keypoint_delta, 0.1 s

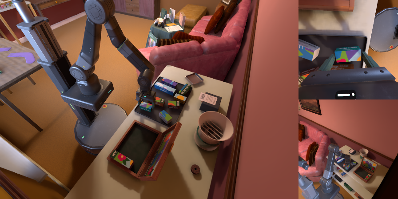R -22 725 583, 0 100 0, -93 -1 37, 88. Base. Camera 768, 0 76 65, 100 0 0

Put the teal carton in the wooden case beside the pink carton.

R500500500490499504510499496 B500500500
